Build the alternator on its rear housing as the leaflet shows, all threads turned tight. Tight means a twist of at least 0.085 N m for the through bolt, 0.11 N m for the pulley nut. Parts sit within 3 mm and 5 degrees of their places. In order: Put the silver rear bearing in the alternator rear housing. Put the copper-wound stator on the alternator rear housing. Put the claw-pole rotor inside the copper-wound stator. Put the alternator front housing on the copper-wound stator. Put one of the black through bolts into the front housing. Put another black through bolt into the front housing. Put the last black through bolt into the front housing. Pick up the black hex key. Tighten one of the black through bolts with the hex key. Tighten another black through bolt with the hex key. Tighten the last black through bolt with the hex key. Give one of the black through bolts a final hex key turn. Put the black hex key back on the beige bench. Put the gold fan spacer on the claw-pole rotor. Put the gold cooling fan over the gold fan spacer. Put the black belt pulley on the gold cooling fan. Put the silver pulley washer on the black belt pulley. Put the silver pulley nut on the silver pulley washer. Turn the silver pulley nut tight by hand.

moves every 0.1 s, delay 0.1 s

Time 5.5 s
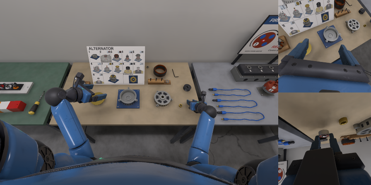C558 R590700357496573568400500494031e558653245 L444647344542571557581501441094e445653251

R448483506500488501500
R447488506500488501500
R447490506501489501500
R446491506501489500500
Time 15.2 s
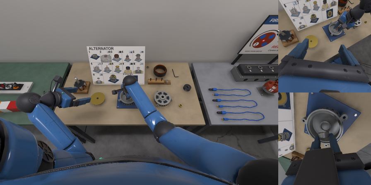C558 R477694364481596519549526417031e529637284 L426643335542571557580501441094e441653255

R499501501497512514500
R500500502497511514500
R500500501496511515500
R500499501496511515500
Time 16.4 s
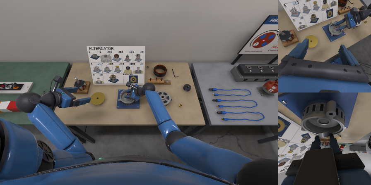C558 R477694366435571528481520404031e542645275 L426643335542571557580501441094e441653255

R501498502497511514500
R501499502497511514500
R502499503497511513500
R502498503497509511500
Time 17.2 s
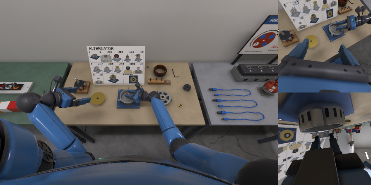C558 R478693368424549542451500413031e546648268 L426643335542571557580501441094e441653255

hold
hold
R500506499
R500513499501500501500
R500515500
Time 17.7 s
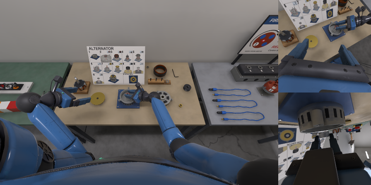C558 R478694368424549542451500413031e546648269 L426643335542571557580501441094e441653255

R500514500
R500511500
R500507500
R500505500
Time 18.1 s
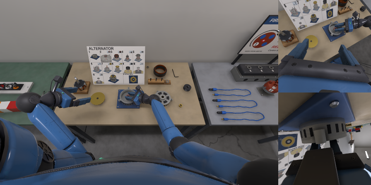C558 R478700368423548543451500413031e545647270 L426643335542571557580501441094e441653255

R500505500
hold
hold
hold
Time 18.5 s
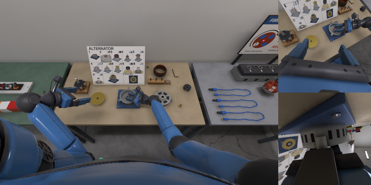C558 R478702368423548543451500413031e545647271 L426643335542571557580501441094e441653255

R500500499500500500510
R500500499500500500505
hold
hold
hold
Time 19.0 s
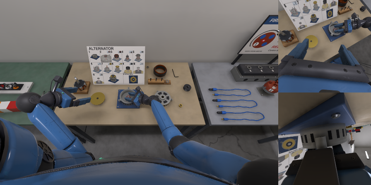C558 R478702368423548543451500413036e545647271 L426643335542571557580501441094e441653255

hold
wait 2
R502488500500501500500
R507476498499502500500
R520471493498504499500
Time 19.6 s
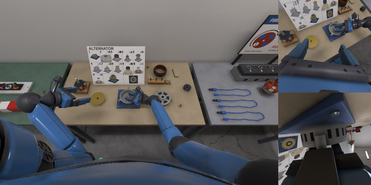C558 R478700368424548543451500413036e545647270 L426643335542571557580501441094e441653255

R534471487498506498500
R542472485498507497500
R544474484497508497500
R544475485497508498500
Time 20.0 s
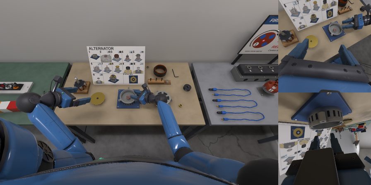C558 R492688363429552548444499417036e551651257 L426643335542571557580501441094e441653255

R544476485497508498500
R545477484497508497500
R545477484497508497500
R546477484497508497500
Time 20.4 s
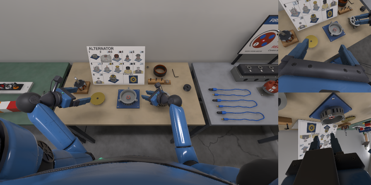C558 R512677356438557554434498425036e554653245 L426643335542571557580501441094e441653255

R546477484497507497500
R546478484497507497500
R546479484497508497500
R546478484497508498500
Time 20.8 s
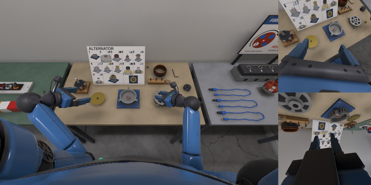C558 R532666349447562558425498434036e555653239 L426642335542571557580501441094e441653255

R546478483497507497500
R546479483497507497500
R546479484497508497500
R545479485497508497500
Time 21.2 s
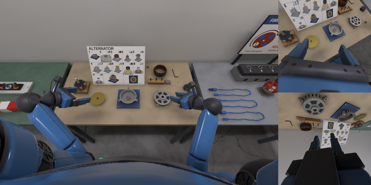C558 R555656340458567562417499445036e555653238 L426643335542571557580501441094e441653255

R541481486497507498500
R531486489498505498500
R521491493498503498500
R511495497
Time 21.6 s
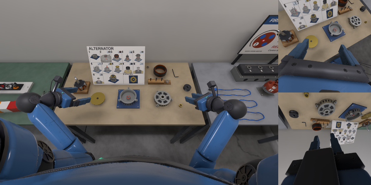C558 R570649335466570563412500453036e556653242 L426642335542571557580501441094e441653255

hold
hold
hold
B501500500
B506501500
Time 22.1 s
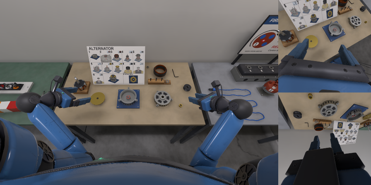C558 R573647334467571562411500454036e557653243 L426643335542571557580501441094e441653255

B512503500
B519505500
B524506499
B529507499
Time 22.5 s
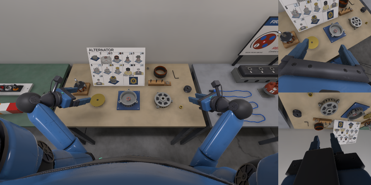C558 R573647335467571563411500454036e557653245 L426642336542570557580501441094e440653256

B532507500
B535508500
B536508499
B537509499
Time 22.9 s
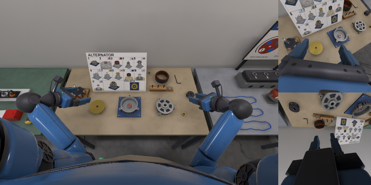C558 R573647334467571562411500454036e557653243 L426643335542571557580501441094e441653255

B536508500
B534508500
B532507499
B528507499
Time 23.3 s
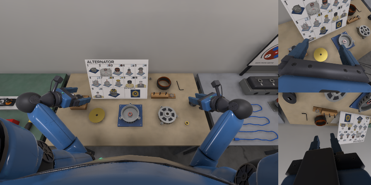C558 R573648334467571562411500454036e558653243 L426643335542571557580500441094e441653254

B523506500
B518504500
B512502500
B506501500
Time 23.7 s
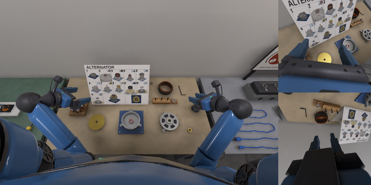C558 R573648334467571562411500454036e558653242 L426643335542571557580500441094e441653254

hold
hold
hold
hold
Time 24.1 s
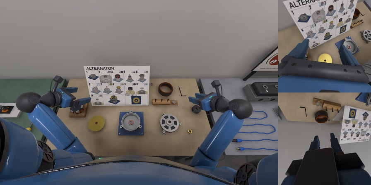C558 R573648334467571562411500454036e557653243 L426642335542571557580501441094e441653255

hold
R499501503 L501499502
R494507508497499498500 L508494504
R489513515494497495500 L517489507
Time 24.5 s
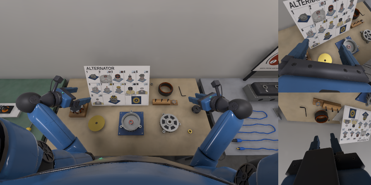C558 R572648335467572562411500453036e558653244 L426642335542571557581500441094e441653255

R483520523491495493500 L528488513
R479526530488494492500 L534492517
R477528533487494491500 L531507515
R477529533487494490500 L523521511
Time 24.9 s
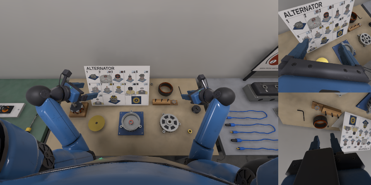C558 R564658346472584547416502446036e560651257 L439638342541571557580501441094e443653257

R477529532488494490500 L512523506500500499500
R477528531488494490500 L504518501
R477529531487494490500 L501509499
R478530531487494491500
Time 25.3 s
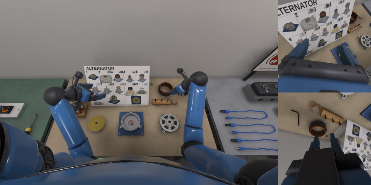C558 R554671361482595527421503438036e557646274 L444647344542571557580500441094e445653251

R480532531488494491500
R481533529488494491500
R485532524489495491500
R489529517491495493500
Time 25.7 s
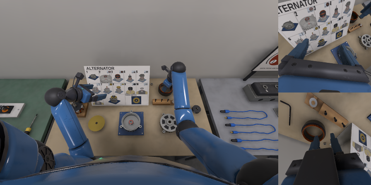C558 R545686374495600506428501431036e551636293 L444647344542571557580500441094e446653251

R494521508495497496500
R499512502
R501506500
hold
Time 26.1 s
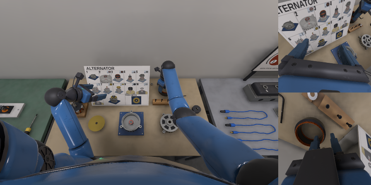C558 R542694377500600499431500428036e550631298 L444648344542571557580500441094e446653251

R501500500500500500500 L500500500
R500500500
hold
hold
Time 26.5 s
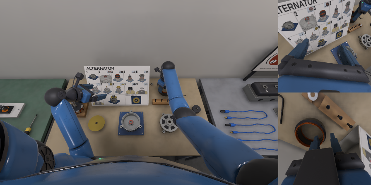C558 R542694377500600499431500428036e549631298 L444648344542571557580500441094e445653251

hold
hold
R501499499 L500499499
L500499499
hold
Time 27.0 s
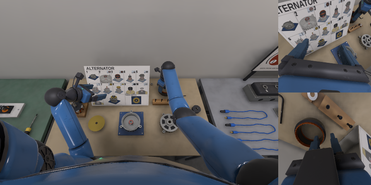C558 R542694377500600499431500428036e549632298 L444647344542571557580500441094e445653251

hold
R501503499
R502506499
R502506500
R501507500
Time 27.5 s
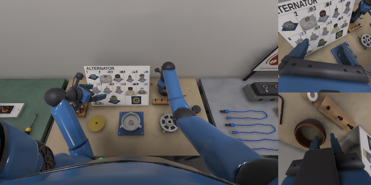C558 R543696377500600499430500428036e550632298 L444647344542571557580500441094e446653251

R500511500
R500514500
R500516500
R500517500
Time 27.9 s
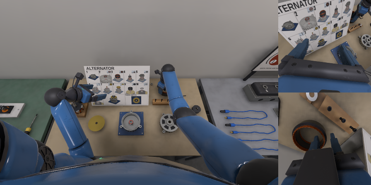C558 R543702377500600499430500428036e550631299 L444647344542571557580500441094e446653251

R500514500
R500509500
R500504500
R500501499
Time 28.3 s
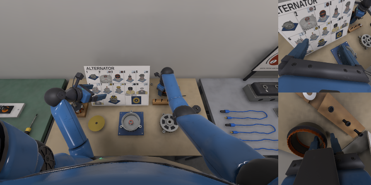C558 R543707377500600499430500428036e550630300 L444647343542571557580500441094e446653251

hold
R500500499501500500464
R500500500
hold
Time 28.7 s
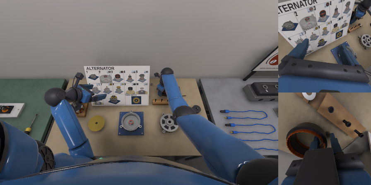C558 R543707377500600500430500428036e550630299 L444647344542571557580500441094e446653251

hold
hold
hold
R500500499500500500500
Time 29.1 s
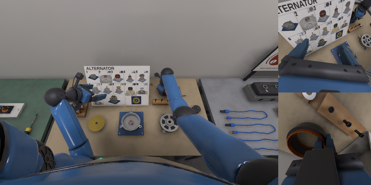C558 R543707377500600500431500428015e550630299 L444647343542571557580500441094e446653251

hold
hold
R504489500
R509478501
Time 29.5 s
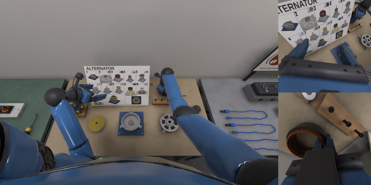C558 R544706376499600498431498428015e550631299 L444647343542571557580500441094e446653251

R519465505502498499500
R526456502502497499500
R517454489501497499500
R502457475501496499500 L500499498
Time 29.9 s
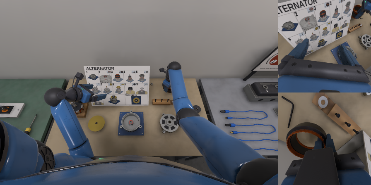C558 R552693376499600499432499426015e553632297 L444647343542571557580500441094e445653251

R487464466503495499500
R476470463504495499500
R470477462506494500500
R468481463508494501500
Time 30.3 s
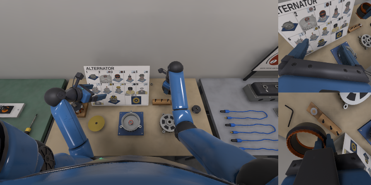C558 R543678359499600504439502421015e551643281 L444647343542571557580500441094e446653251

R466485463509494501500
R465487463509494501500
R464489463508493502500
R462491463506492502500
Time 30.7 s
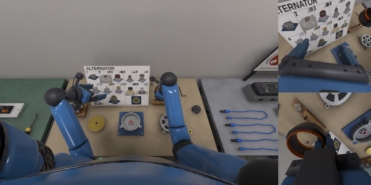C558 R530674345496599514446509417015e549648267 L444647343542571557580500441094e445653251

R461494463504492502500
R461496464503492502500
R461498464502491501500
R460501464500491501500
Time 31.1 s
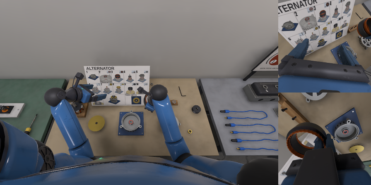C558 R513673329490598517456511411015e548652255 L444647343542571557580500441094e446653251

R459505465499490500500
R460509467498490499500
R462515470495489497500
R464521474494489494500
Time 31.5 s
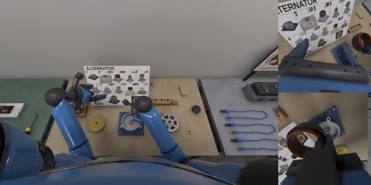C558 R496678314489599510470506405015e547652250 L444647343542571557580500441094e445653251

R471524481494491493500
R480523489494492493500
R489516495497495496500
R496508498500498499500
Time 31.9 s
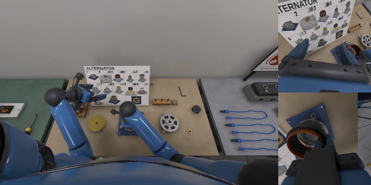C558 R486690306499600497484497401015e541651253 L444647343542571557580500441094e446653251

R500502499
hold
R500497500
R499497501502500499500
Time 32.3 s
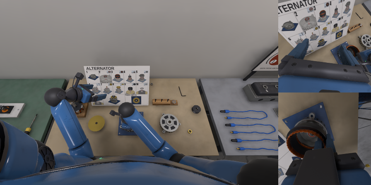C558 R485692306499600496485496401015e540651253 L444647343542571557580500441094e445653251

hold
R500496500502500500500
hold
hold
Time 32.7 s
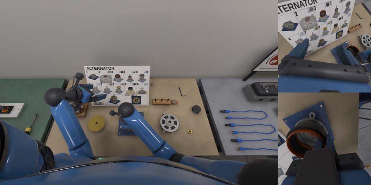C558 R485692306499600497485497401015e541651253 L444647343542571557580500441094e446653251

R500499500503500499500
R499502501504500499500
R499503500504500499500
R500502500
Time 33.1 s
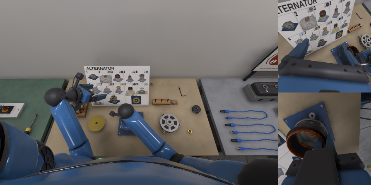C558 R485693307500600499485499401015e541651253 L444647343542571557580500441094e446653251

R500503500
R500505500
R501505500
R501505500
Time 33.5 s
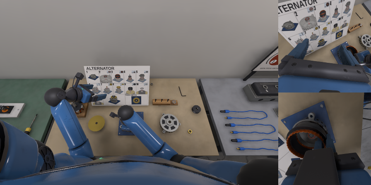C558 R485696306501600500485500401015e541651252 L444647343542571557580500441094e446653251

R500505500
R500504500502500500500
R500501500
hold
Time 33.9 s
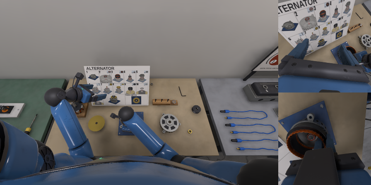C558 R485699307500600500485500401015e542651252 L444647343542571557580500441094e446653251

hold
R500497500
hold
hold
hold
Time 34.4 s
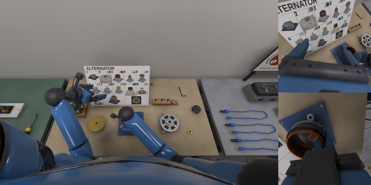C558 R485699306500600500485500401015e542651251 L444647343542571557580500441094e446653251

R500500500500500500515
hold
hold
hold
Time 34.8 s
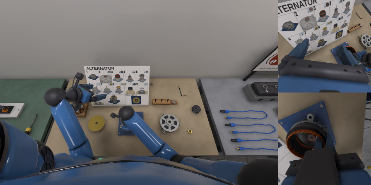C558 R485699307500600499485499401015e541651252 L444647344542571557580500441094e445653251

hold
hold
hold
hold
